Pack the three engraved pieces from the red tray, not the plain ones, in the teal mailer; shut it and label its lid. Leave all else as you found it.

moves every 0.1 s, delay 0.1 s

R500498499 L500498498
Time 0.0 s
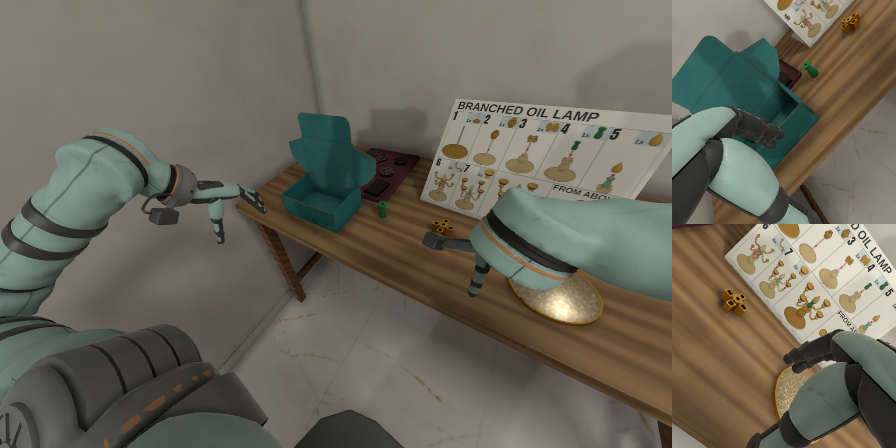C544 R551584301500600500563500578081t513490603i518589604m503590605e596527239 L445569328500600500437500423081t513510603i518411604m503411605e375558274 E539534

E492499
R500499498 E470498
E439496
E407494
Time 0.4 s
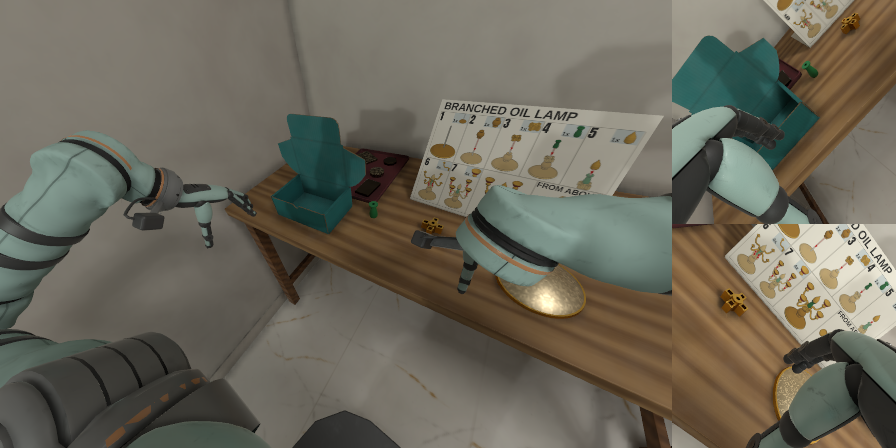C544 R542584306500600500554500584081t513490603i518589604m503590605e594526250 L434569321500600500446500416081t513510603i518411604m503411605e371558260 E533534

E380492
E362490
E355490
E360490
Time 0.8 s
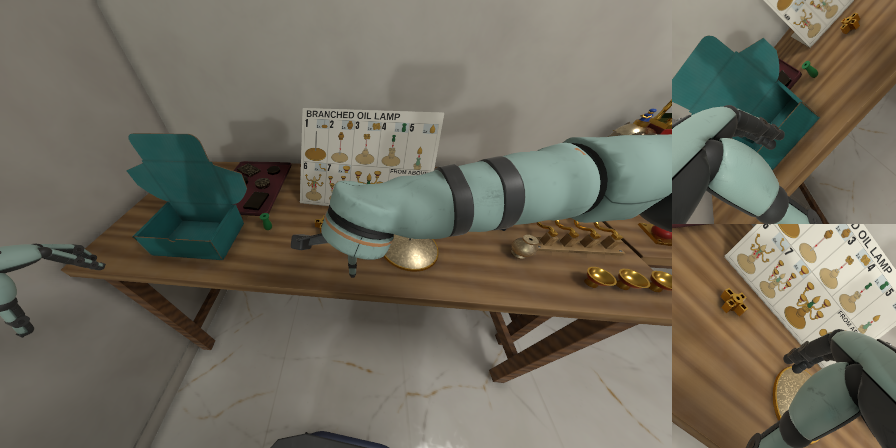C544 R493584315500600500501500600081t513490603i518589604m503590605e567526295 L393569271500600500498500400081t513510603i518411604m503411605e372558185 E500532

E376491
E402493
E436496
hold
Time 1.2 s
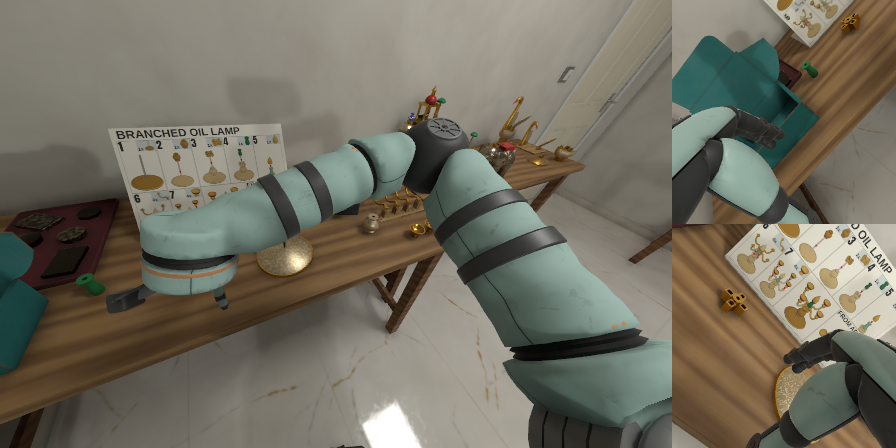C541 R453585302500600500457500590081t513490603i518589604m503590605e528528317 L383570218500600500543500410081t513510603i518411604m503411605e403560132 E473530

hold
hold
hold
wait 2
L500498500
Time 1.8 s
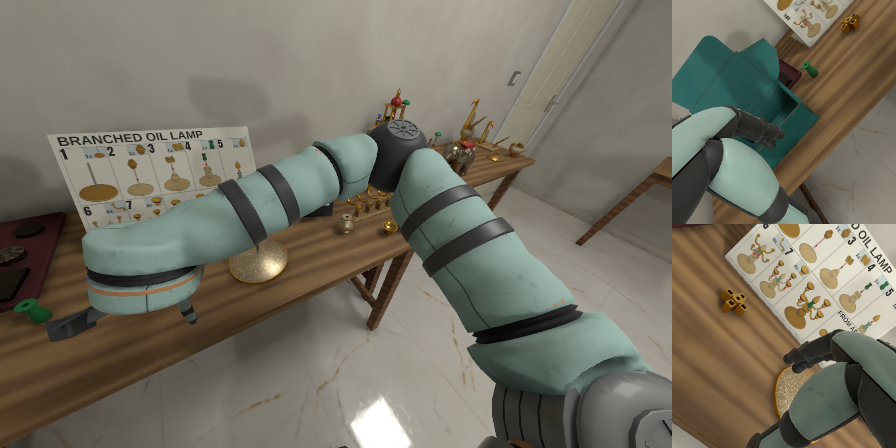C540 R449585300500600500452500588081t513490603i518589604m503590605e524528318 L384570212500600500547500412081t513510603i518411604m503411605e407560127 E471530

L496493500
L490487500500499500500
L479482501499498500500
L469479504498498500500
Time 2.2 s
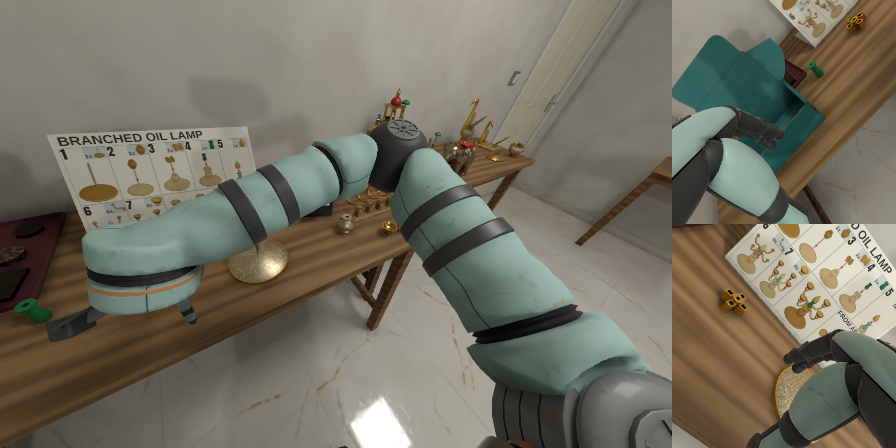C540 R449585300500600500452500588081t513490603i518589604m503590605e524528318 L378566213501600499548499412081t513510603i518411604m503411605e404556130 E471530

L462482508498499499500
L458487512497499499500
L457493515496500499500
L458497517496501499500
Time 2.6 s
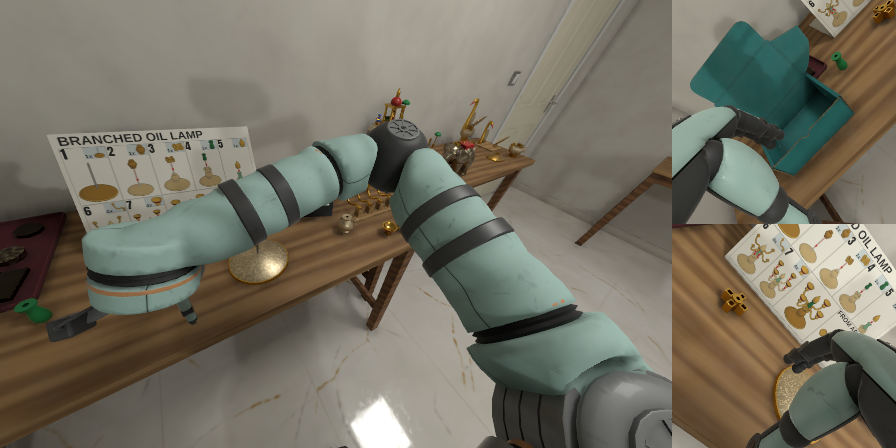C540 R449585300500600500452500588081t513490603i518589604m503590605e524528318 L360560218504600494549493413081t513510603i518411604m503411605e395547139 E471530

L459500517496502499500
L463502516496502499500
L472503513497501500500
L482502509498501500500
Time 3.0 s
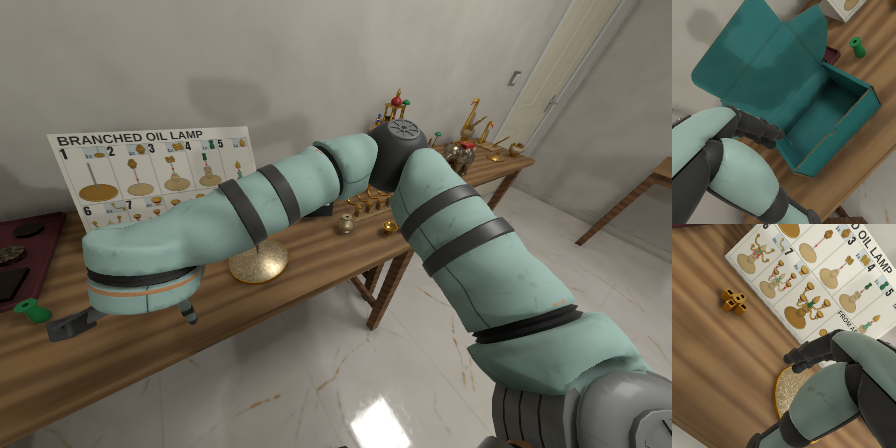C540 R450585300500600500452500588081t513490603i518589604m503590605e524528318 L343562225507599488546486412081t513510603i518411604m503411605e388538151 E471530

L492500503
L499498500
hold
hold
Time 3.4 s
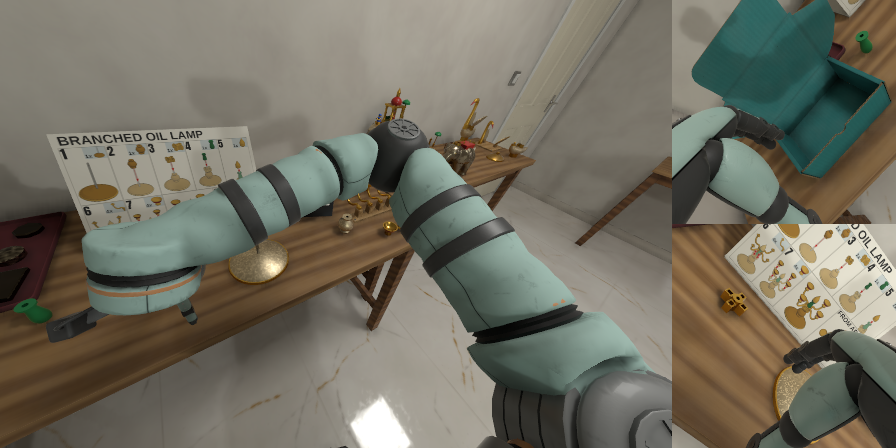C540 R450585300500600500452500588081t513490603i518589604m503590605e524528318 L341562226507599488546486412081t513510603i518411604m503411605e387537153 E471530

hold
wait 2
L503497499
hold
hold
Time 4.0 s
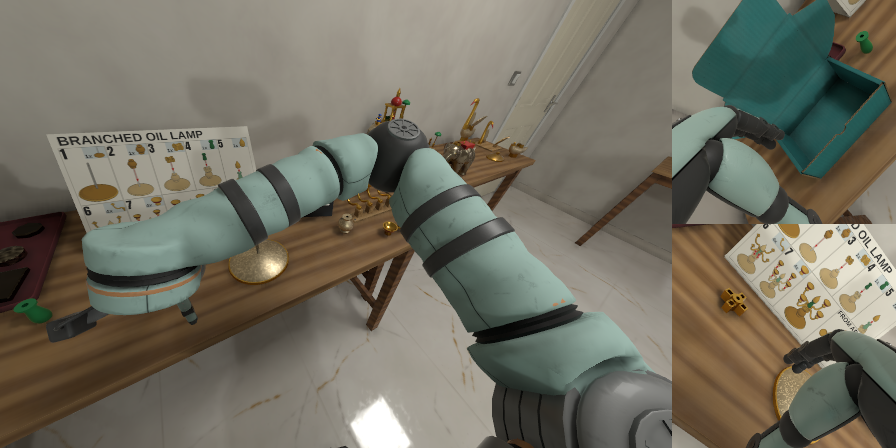C540 R450585300500600500452500588081t513490603i518589604m503590605e524528318 L341562226507599488546486412081t513510603i518411604m503411605e387537153 E471530

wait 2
R502500499499500500500
R503502496497500499500
R504505493494501498500e499501500
R506507490491501497500e500500500
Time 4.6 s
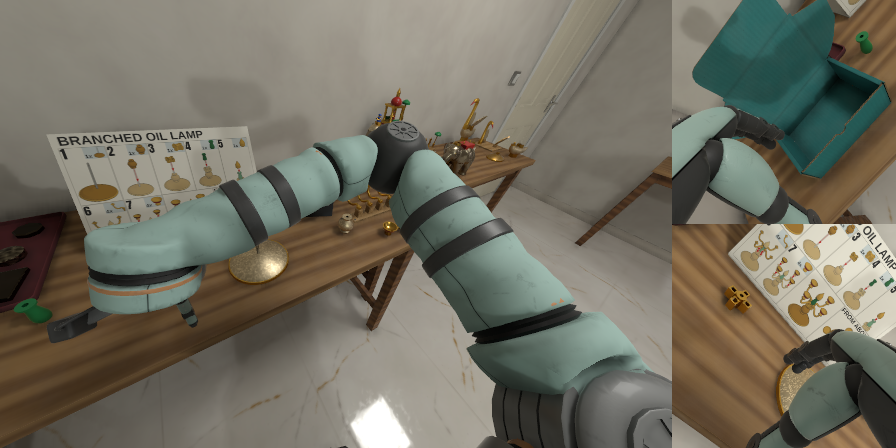C540 R450587298502600495453505588081t513490603i518589604m503590605e524528318 L341562226507599487546486412081t513510603i518411604m503411605e387537153 E471530

R507509487488502496500e502503502
R508510484485502495500e502503502
R509510480482503495500e501505502
R510509477480504495500e501506502
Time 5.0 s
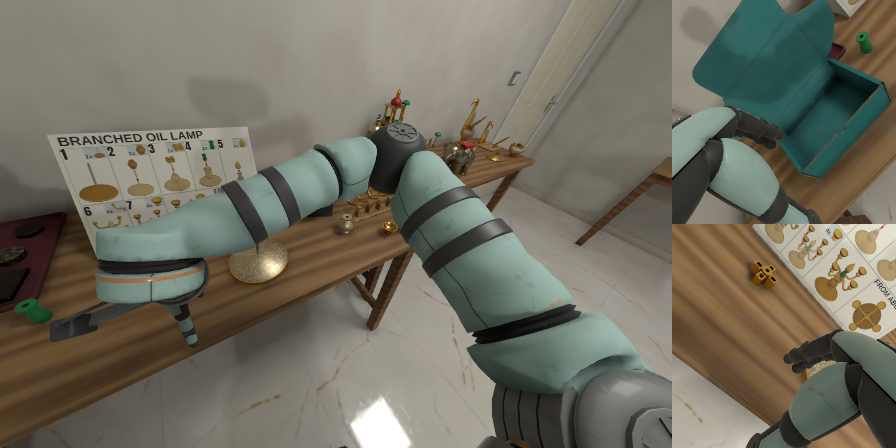C540 R453592290508596472457528586081t513490603i518589604m503590605e525529319 L341562226507599488546486412081t513510603i518411604m503411605e387537153 E471530

R510508473477505494500e502504502
R509505469474507494500e500505501
R507500466471509494500e501507502
R505495465469511494500e502509503
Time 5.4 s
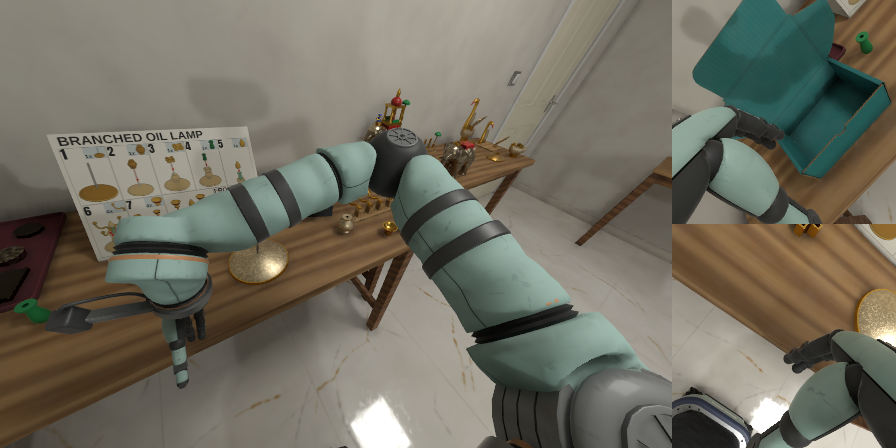C540 R457594275511577437470563572081t513490603i518589604m503590605e526531319 L341562226507599488546486412081t513510603i518411604m503411605e387537153 E471530

R501489465467514494500e503507503
R496483466465517494500e502506502
R491477469464519494500e503508503
R486471475464522494500e503510503
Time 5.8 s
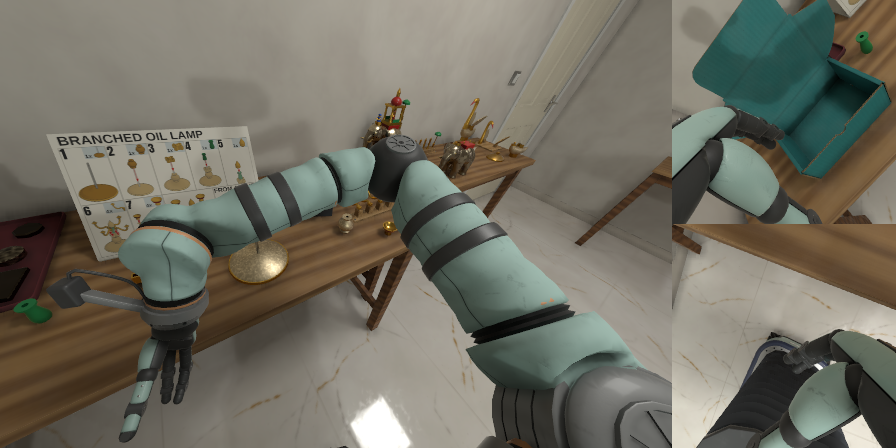C540 R454586259496534406490593535081t513490603i518589604m503590605e527534320 L341562226507599488546486412081t513510603i518411604m503411605e387537153 E471530

R480467483463525492500e503510503
R474464493462528491500e504509503
R469465504462531490500e504510503
R466468515462532488500e504510503
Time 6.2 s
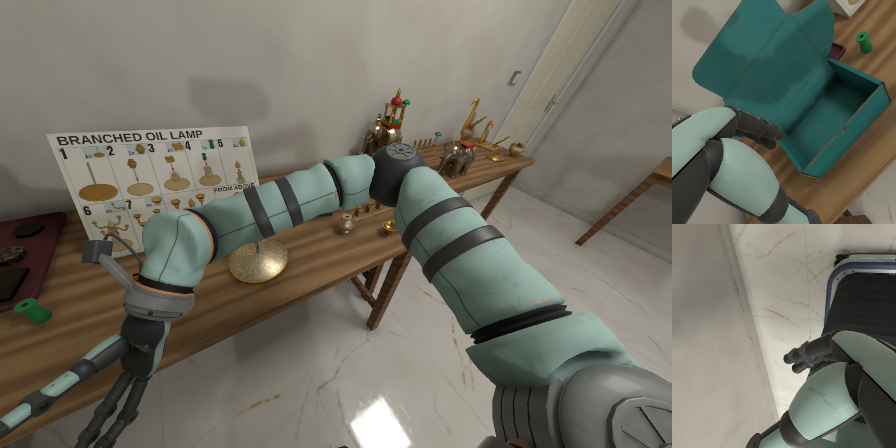C540 R441570256456483412507597479081t513490603i518589604m503590605e528537321 L341562226507599488546486412081t513510603i518411604m503411605e387537153 E471530

R464473527463533486500e504511503
R464480538463535483500e504511503
R466489546464535481500e503510502
R471500552465534479500e504511502
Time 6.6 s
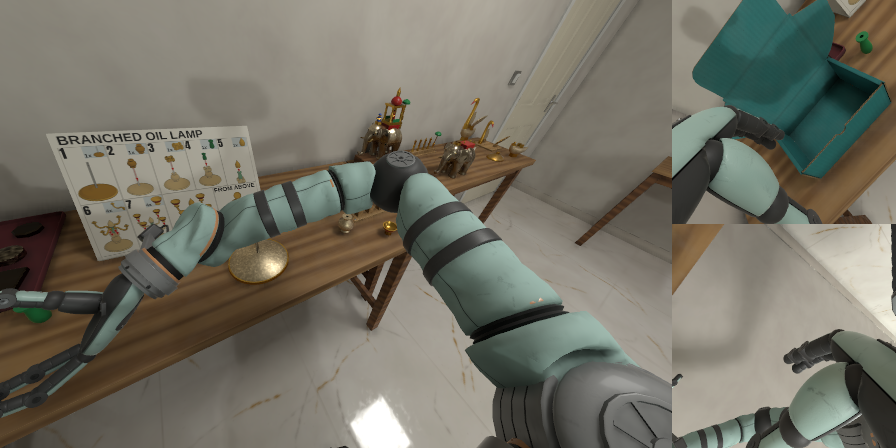C540 R423560273415464463503568427081t513490603i518589604m503590605e530540322 L341562226507599488546486412081t513510603i518411604m503411605e387537153 E471530

R477510556466534478500e504511502
R483518556467534476500e504509502
R490525555468533474500e503508502
R497529551470531473500e502507501
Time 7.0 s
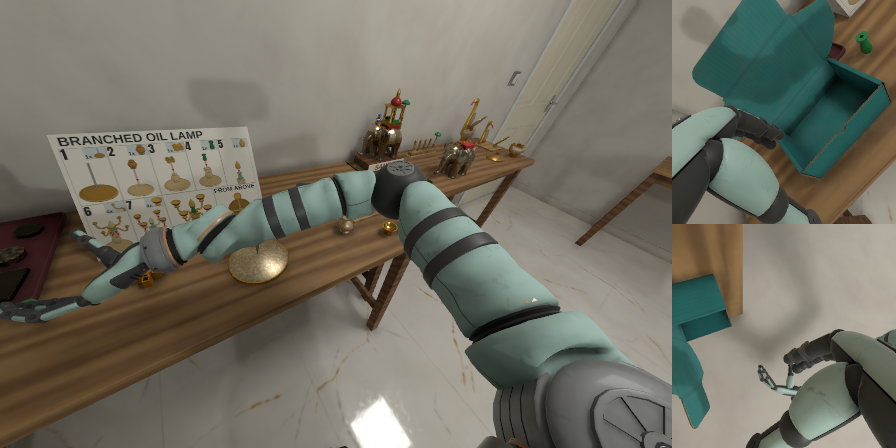C540 R414570300403495523476528407081t513490603i518589604m503590605e532544323 L341562226507599488546486412081t513510603i518411604m503411605e387537153 E471530

R504532543471528472500e502506501
R512532532472526471500e500505500
R519531521474522469500e500504500
R524526511475518470500e499502500
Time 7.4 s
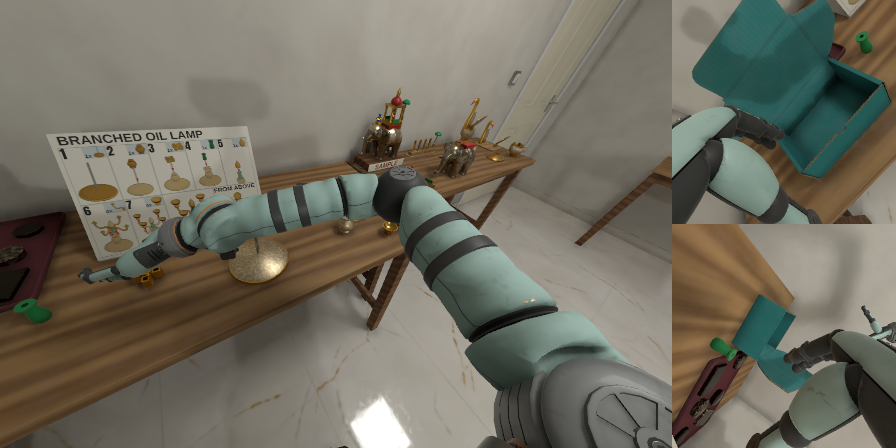C540 R419586317428551548447506415081t513490603i518589604m503590605e533546324 L341562226507599488546486412081t513510603i518411604m503411605e387537153 E471530

R527522501476514472500e499502500
R528515494478510473500e499502500
R528509488479506475500e497502499
R527504485481503478500e498503499
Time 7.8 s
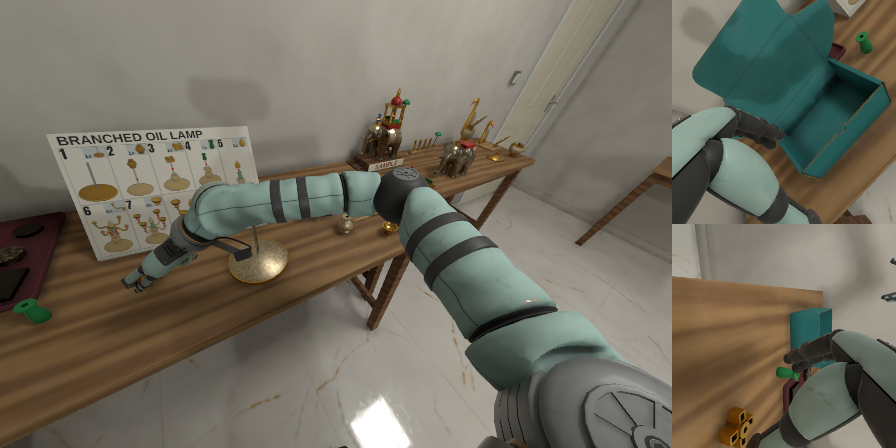C540 R432596314464588532435501424081t513490603i518589604m503590605e534547324 L341562226507599488546486412081t513510603i518411604m503411605e387537153 E471530

R526500484483501481500e499502500
R523498485485500484500e498503500
R520495487488499487500e498503500
R517493489490498489500e498501499
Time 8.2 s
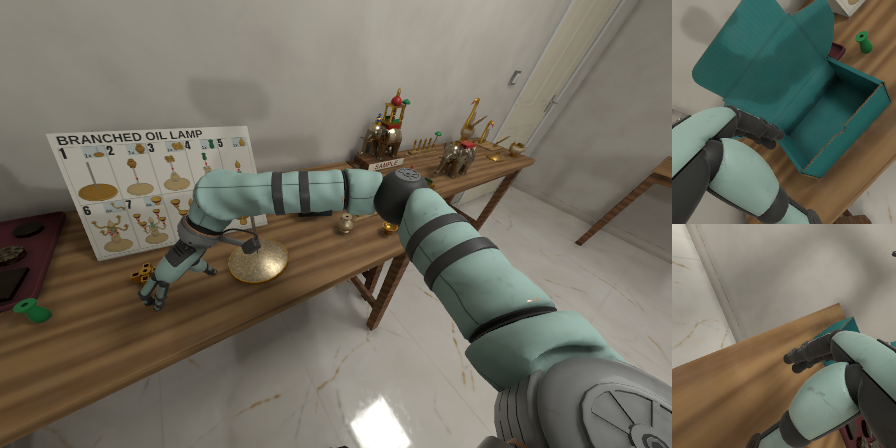C540 R443595307488599510435500424081t513490603i518589604m503590605e534547324 L341562226507599488546486412081t513510603i518411604m503411605e387537153 E471530

R514494491492498491500e497502499
R510495493494499494500
R506497495496499497500
R503497498
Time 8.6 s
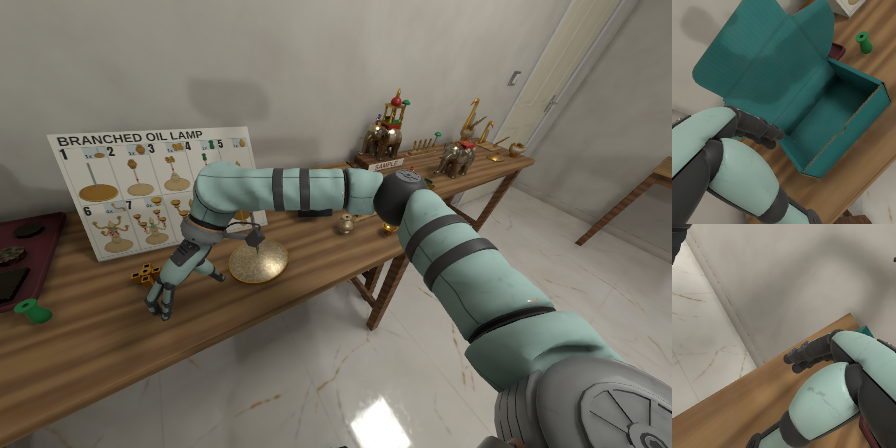C540 R447594303498600500437499422081t513490603i518589604m503590605e534548324 L341562226507599488546486412081t513510603i518411604m503411605e387537153 E471530

hold
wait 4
R503498499
hold
hold
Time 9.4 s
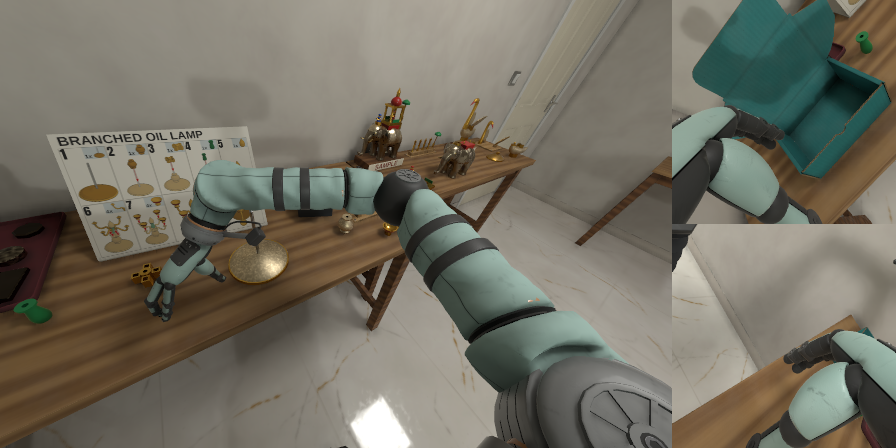C540 R448594303498600500437499422081t513490603i518589604m503590605e534547324 L341562226507599488546486412081t513510603i518411604m503411605e387537153 E471530

hold
R502495499e498503499 L502494499
R502487499e498504496 L502487499e499494501
R502479499e498499492 L503480498501500501500e499487500
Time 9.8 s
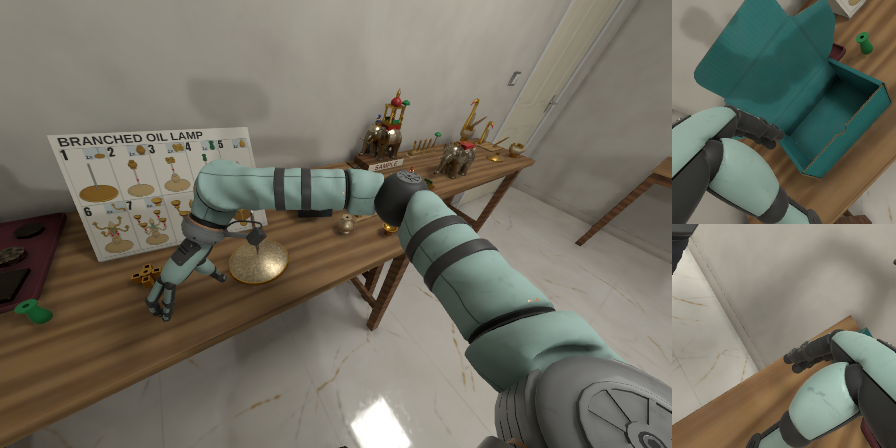C540 R448593304498600500437499422081t513490603i518589604m503590605e534550324 L341561226507599488546486412081t513510603i518411604m503411605e387538153 E471530

R502475498501500500500e497493490 L503474498e500478500
R502472498e497490490 L503471498e500474503
R501477500e497489491 L502477499e500475502
R501482501e497489491 L501482500e501476501
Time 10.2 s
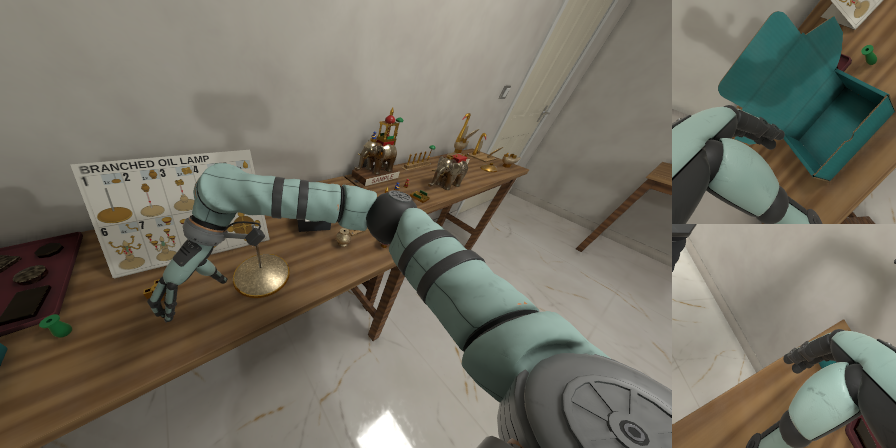C538 R444593309498600501437499422081t513490603i518589604m503590605e530556326 L338561231506599488546487412081t513510603i518411604m503411605e384539158 E471530

R501482500e498488491 L501481501e501476501
R501482500e498488491 L501481500e501475501
R502482500e497488491 L502481499e501474501
R501481500e497488491 L502480500500500500500e501473501
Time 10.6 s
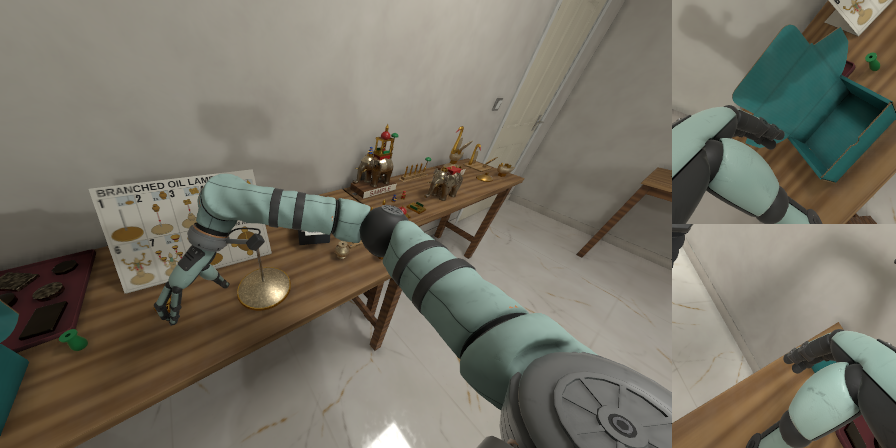C536 R442595314498600501438499422081t513490603i518589604m503590605e527561327 L336564235506599488546487412081t513510603i518411604m503411605e383539162 E471530

R501485499499500500500e496491490 L502484500e501474501
R501492500e496496491 L501491500499500500500e501481501
R501498501e497501495 L501497501
hold
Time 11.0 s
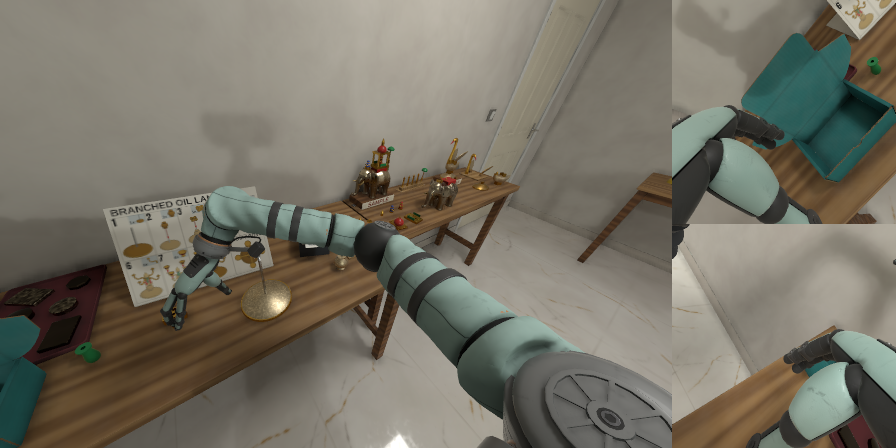C534 R440600317498600500438499422081t513490603i518589604m503590605e524566327 L334568239507599487546486413081t513510603i518411604m503411605e381538166 E471530

R501499500
hold
hold
B500502498
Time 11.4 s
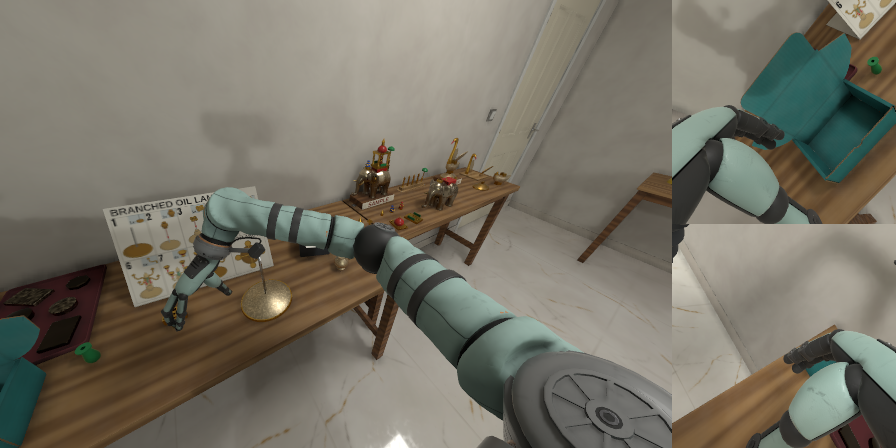C534 R440599317498600500438499422081t513490603i518589604m503590605e525566327 L334567238507599487546486413081t513510603i518411604m503411605e382538165 E471530

B500507491
B499515481
B499524470
B499532461
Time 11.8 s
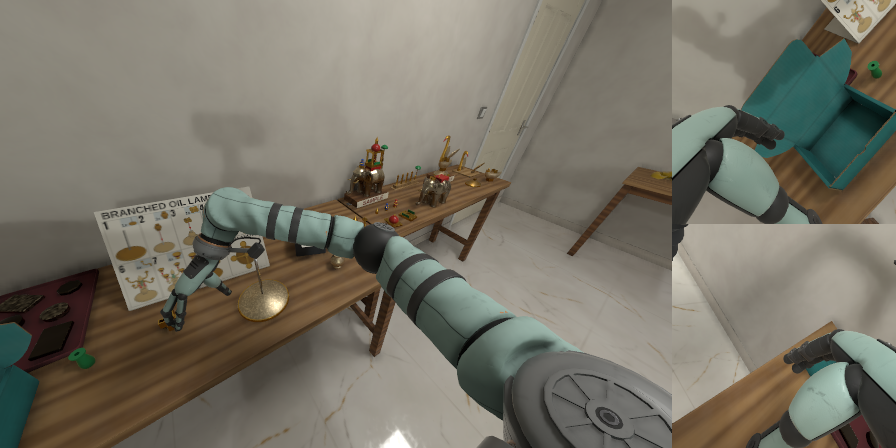C535 R439599316498600500438498422081t513490603i518589604m503590605e523566326 L333567238506599487546486413081t513510603i518411604m503411605e380538164 E471530

B499539453
B500545445
B500550438
B500554433
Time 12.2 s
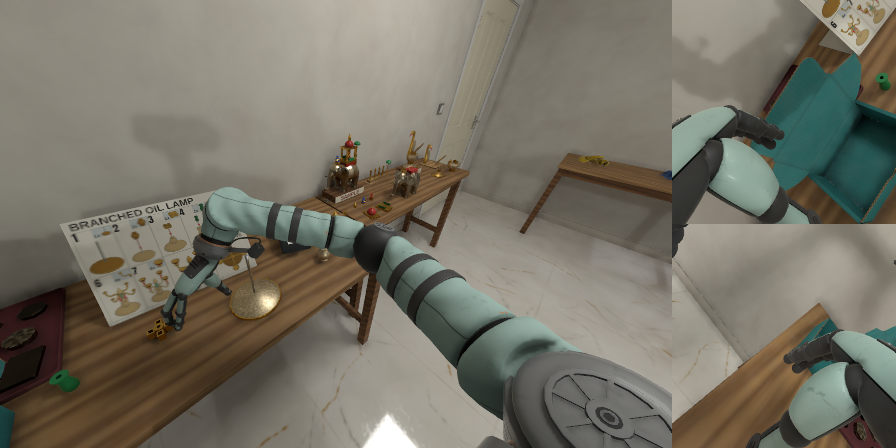C534 R440599317498600500438499422081t513490603i518589604m503590605e524566327 L334567239506599487546486413081t513510603i518411604m503411605e381538166 E471530

B500558428
B501560425
B501562423
B501563423
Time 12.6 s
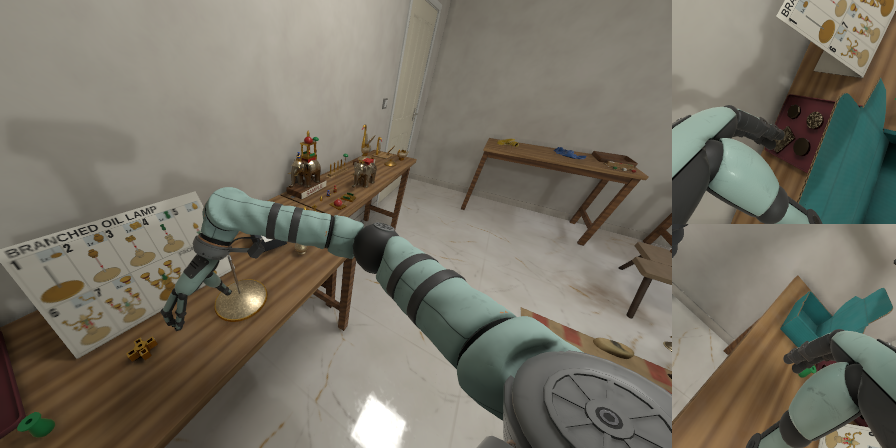C534 R440599317498600500438499422081t513490603i518589604m503590605e524566327 L334567239507599487546486413081t513510603i518411604m503411605e381538166 E471530

B501562423
L502498500 B501560426
B500557429
B500553434
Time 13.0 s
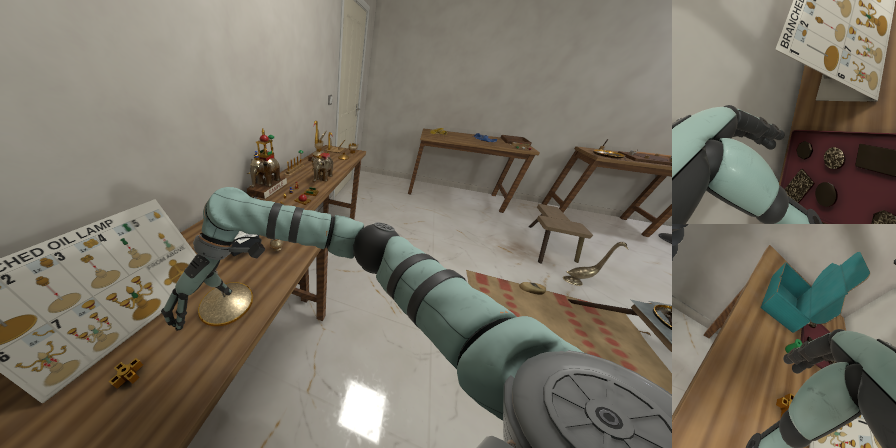C534 R440599317498600500438499422081t513490603i518589604m503590605e525566327 L334568239507599487546486413081t513510603i518411604m503411605e382538166 E471530

B500548440
B500543447
B499536455
B499529464
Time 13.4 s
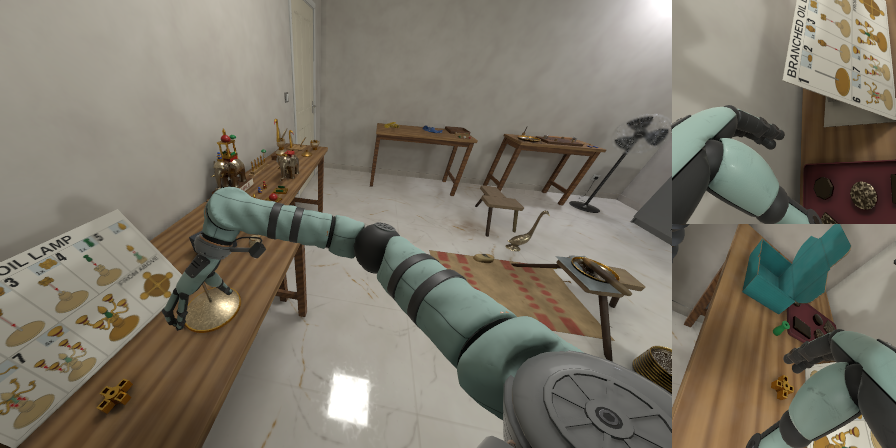C534 R440599317498600500438499422081t513490603i518589604m503590605e526566327 L334568239507599487546485413081t513510603i518411604m503411605e382538166 E471530

B499522473
B500514483
B500506493
hold
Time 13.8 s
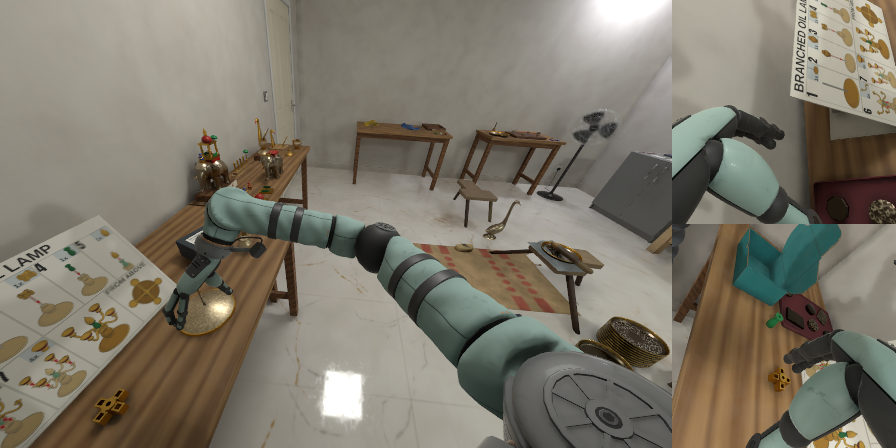C534 R441599317498600500438499422081t513490603i518589604m503590605e526566327 L334568239507599487546486413081t513510603i518411604m503411605e382538166 E471530

hold
hold
hold
hold
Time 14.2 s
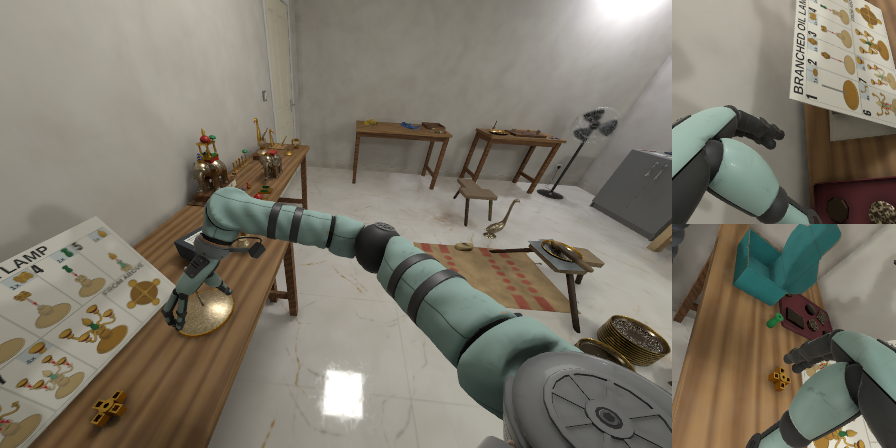C534 R440599317498600500438499422081t513490603i518589604m503590605e524566327 L334567238506599487546486413081t513510603i518411604m503411605e381539165 E471530

hold
hold
hold
hold
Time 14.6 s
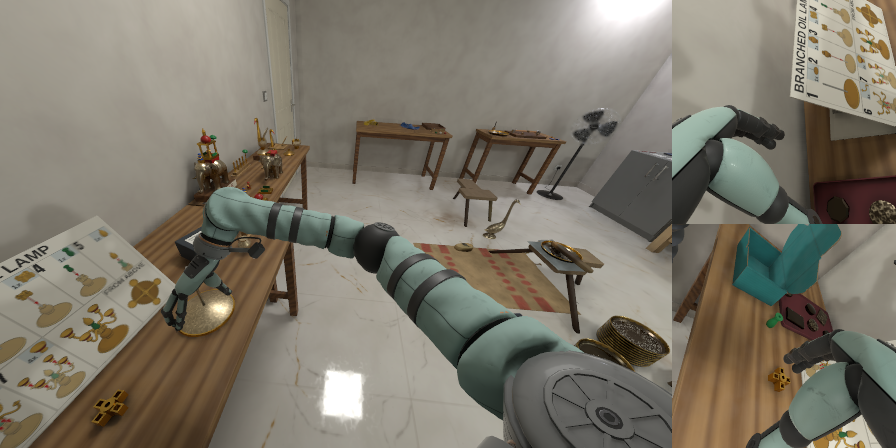C534 R440599317498600500438499422081t513490603i518589604m503590605e525566327 L334567238507599487546486413081t513510603i518411604m503411605e382539165 E471530

hold
E511501
E531505
E558509
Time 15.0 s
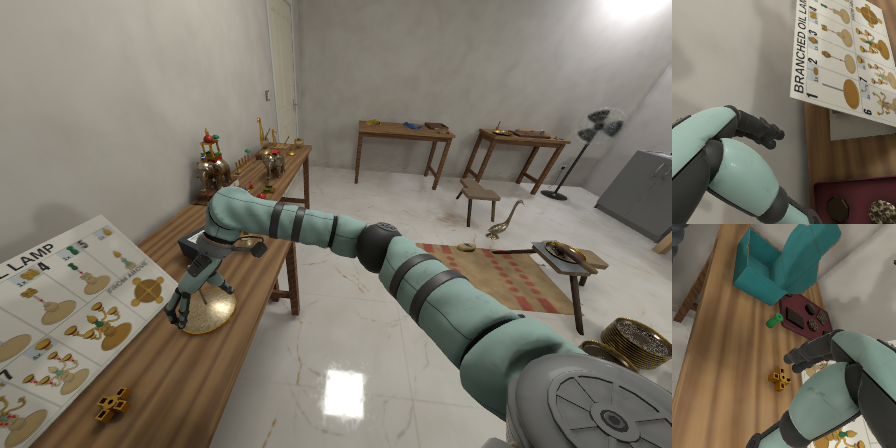C535 R444599319498600500434499425081t513490603i518589604m503590605e529566326 L335567246506599487542486411081t513510603i518411604m503411605e379538171 E473530

E587513
E613517
E635521
E652523
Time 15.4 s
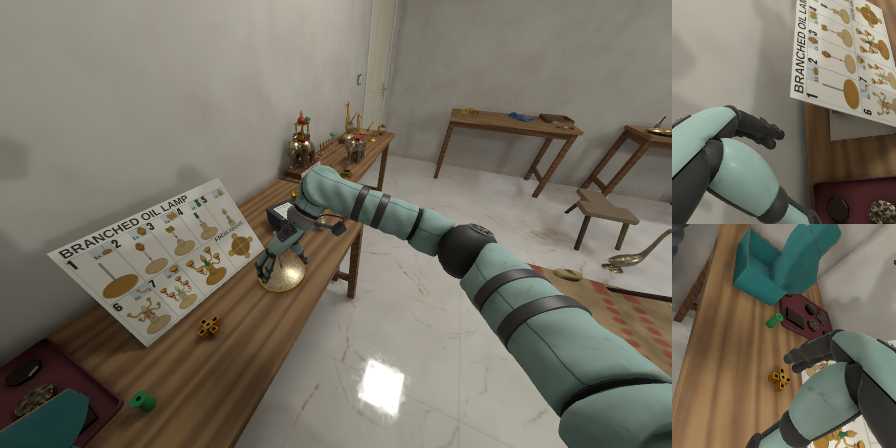C539 R491597335498600501408499461081t513490603i518589604m503590605e570564304 L361565317500599486499486401081t513510603i518411604m503411605e367536230 E499534

E662525
E666525
E663525
E653524
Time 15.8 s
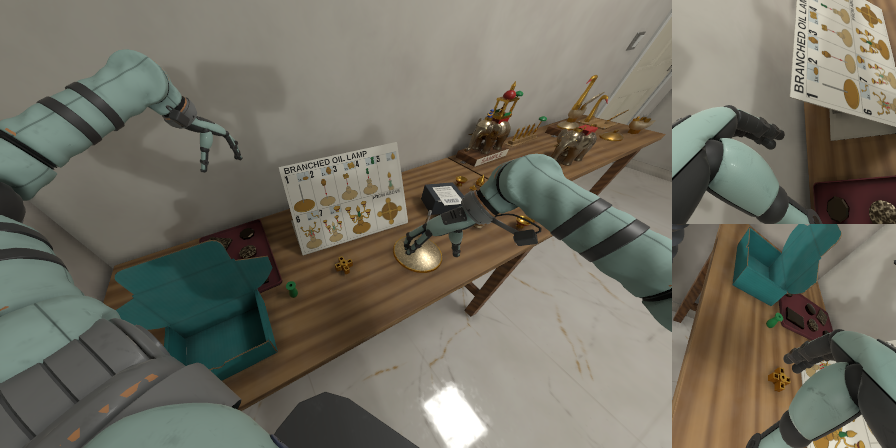C544 R566595315499600502405499532081t513490603i518589604m503590605e605562239 L456563387490599489434486426081t513510603i518411604m503411605e404534317 E541540

E637521
E615518
E589514
E559509
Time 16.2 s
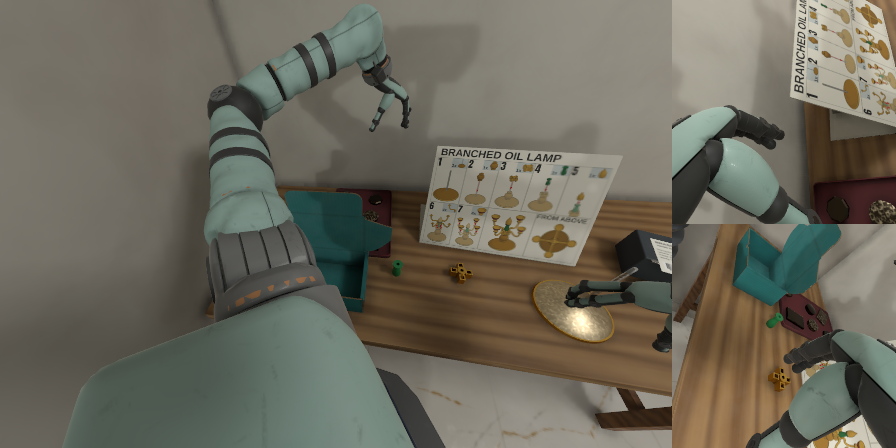C547 R603594268500600502435499576081t513490603i518589604m503590605e596561184 L547562388486599496405486472081t513510603i518411604m503411605e466533355 E572545

hold
hold
hold
hold
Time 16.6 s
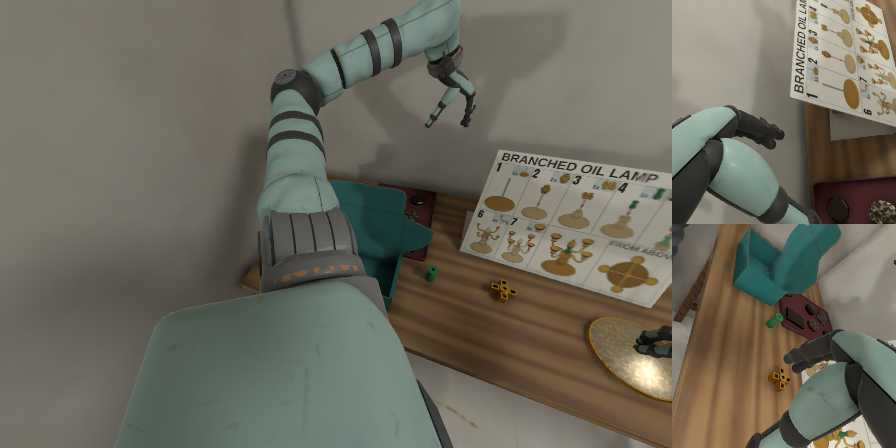C547 R607594257500600502444499583081t513490603i518589604m503590605e591561174 L564562382486599498403486482081t513510603i518411604m503411605e480533359 E578546

hold
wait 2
B502499500
B507497498
B511496497
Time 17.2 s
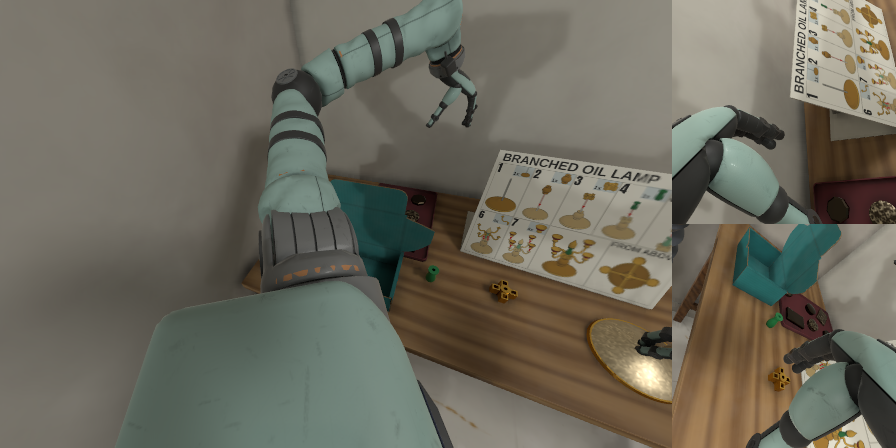C547 R607594257501600502444499583081t513490603i518589604m503590605e592561173 L564562382486599498403486482081t513510603i518411604m503411605e481533358 E578546

B508498498
hold
hold
hold
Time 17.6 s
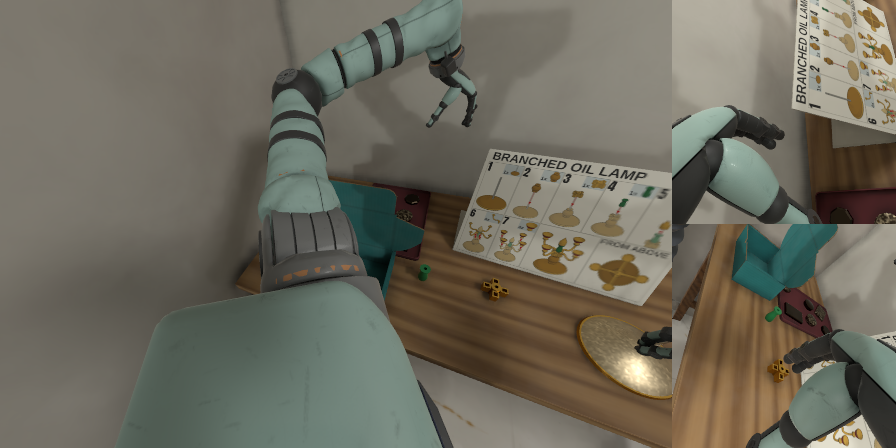C547 R606594257500600502444498583081t513490603i518589604m503590605e589561174 L563562382486599498403485482081t513510603i518411604m503411605e478534359 E578546

hold
hold
hold
hold
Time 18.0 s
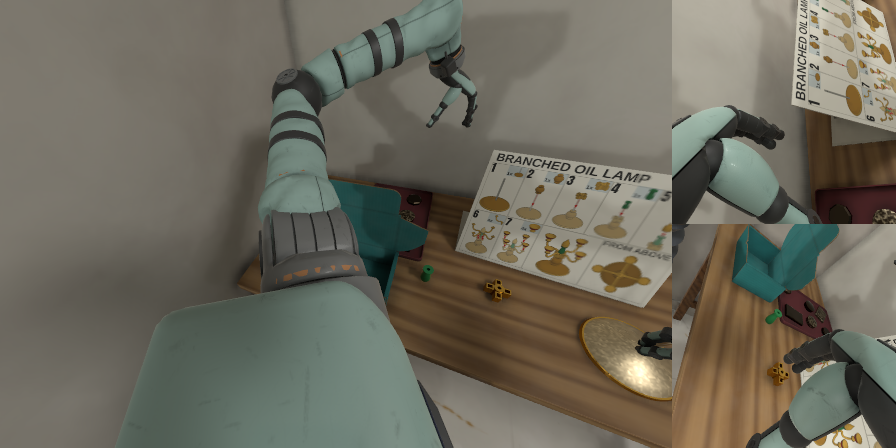C547 R607594257500600502444499583081t513490603i518589604m503590605e591561174 L564562382486599498403486482081t513510603i518411604m503411605e480533359 E578546

hold
hold
L497497499499503499500
L499496500499506498500
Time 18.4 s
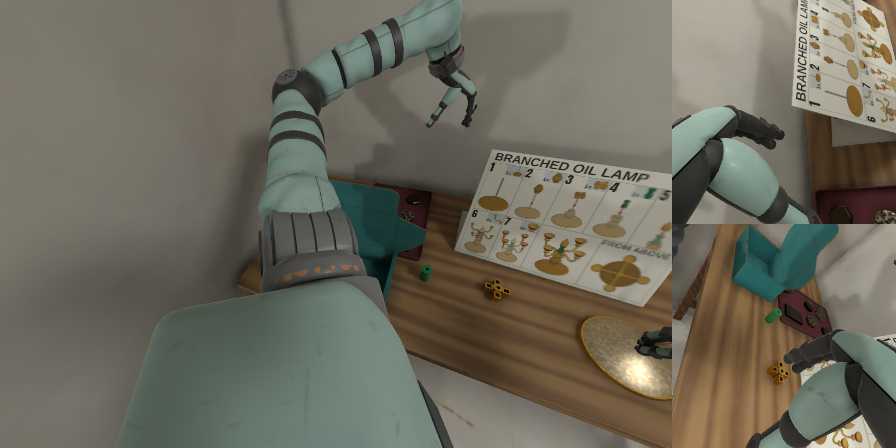C547 R607594257501600502444499583081t513490603i518589604m503590605e591561173 L564562382486599497402486484081t513510603i518411604m503411605e480533359 E578546

L500496501498510497500
L500498502496514496500
L501501506494515495500
L500505511493514494500t500498501i500502501m500503500e511491499
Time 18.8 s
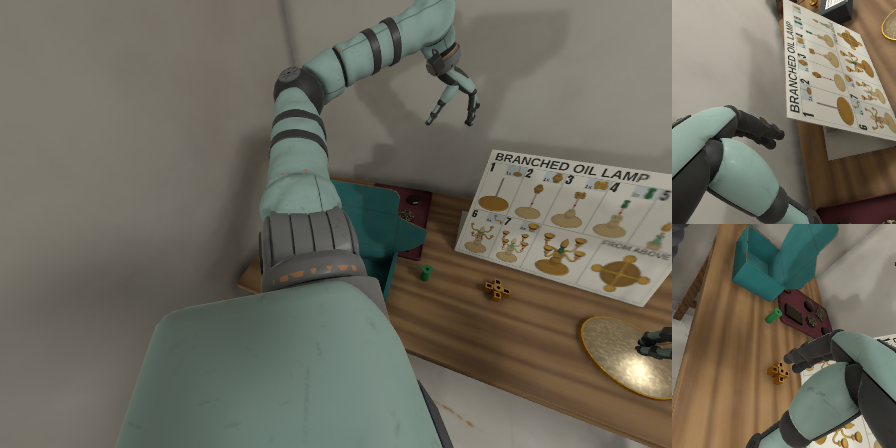C547 R607594257500600502444499583081t513490603i518589604m503590605e591561174 L565562384491599493400491504081t513510603i518411604m503411605e482531358 E578546

L499513517493509494500t500495501i500505501m500505500e514516506
L501524521492504494500t500496501m500505500e516537509
L502535522492497495500t500494500i500505500m500505500e517543509
L502540523494490497500t500496501i500502500m500501500e511537505
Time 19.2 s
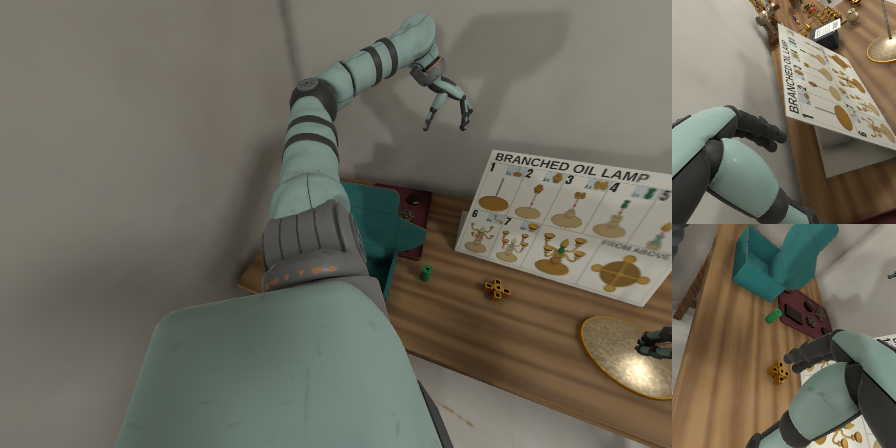C547 R607594257501600502444499583081t513490603i518589604m503590605e591561173 L566572393500598481401502511076t513505604i518417605m503416605e488542361 E578546

L501539522496486498500t500488501i500507501m500503500
L499536519497483499500t500498500i500502500m500501500
L496536517498482499500t500492501i500506501m500504500
L493536517500482499500t500505499i500498499m500501500
